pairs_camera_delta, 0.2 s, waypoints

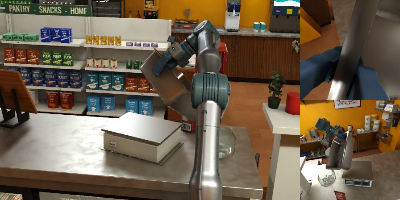R 22 -100 1525, -76 59 28, 48 22 85, 2. Camera 812, 2 -94 -34

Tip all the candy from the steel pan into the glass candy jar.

position x=+30 y=-3 z=-9 rotation rx=+0.8 ry=-1.1 rz=+3.2 grip=-2
